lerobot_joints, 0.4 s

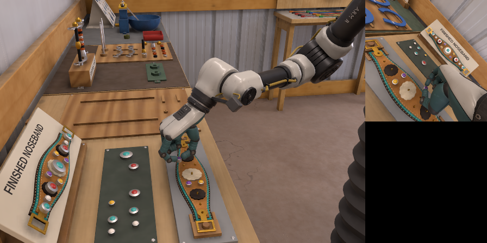R joints -11 35 108 22 -56 18, 409 -390 39, 3 -1 -100, 100 -9 3, 3, tips 18 34 106, 19 58 108, 6 45 63, -10 43 56, -22 42 51. Torso joints 435. Base. Camera 749 207 498, -45 -77 -46, -86 51 0
{"j1.pos": -11.4, "j2.pos": 34.5, "j3.pos": 108.0, "j4.pos": 22.1, "j5.pos": -56.0, "j6.pos": 18.2, "grip.pos": 3, "thumb_x.pos": 17.9, "thumb_y.pos": 33.6, "thumb_z.pos": 106.5, "index_x.pos": 18.9, "index_y.pos": 57.7, "index_z.pos": 108.1, "middle_x.pos": 6.2, "middle_y.pos": 44.6, "middle_z.pos": 62.9, "ring_x.pos": -10.2, "ring_y.pos": 43.1, "ring_z.pos": 56.2, "little_x.pos": -22.3, "little_y.pos": 42.0, "little_z.pos": 51.3, "t1.pos": 434.6, "forward.pos": 0.0, "left.pos": 0.0, "turn_left.pos": 0.0}

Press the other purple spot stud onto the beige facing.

{"j1.pos": -21.8, "j2.pos": 39.6, "j3.pos": 114.7, "j4.pos": 19.5, "j5.pos": -52.1, "j6.pos": 27.1, "grip.pos": 0, "thumb_x.pos": 18.1, "thumb_y.pos": 39.5, "thumb_z.pos": 103.5, "index_x.pos": 19.2, "index_y.pos": 51.4, "index_z.pos": 104.7, "middle_x.pos": 6.2, "middle_y.pos": 44.6, "middle_z.pos": 62.8, "ring_x.pos": -10.4, "ring_y.pos": 42.6, "ring_z.pos": 56.4, "little_x.pos": -21.8, "little_y.pos": 42.0, "little_z.pos": 51.8, "t1.pos": 434.6, "forward.pos": 0.1, "left.pos": 0.0, "turn_left.pos": 0.0}
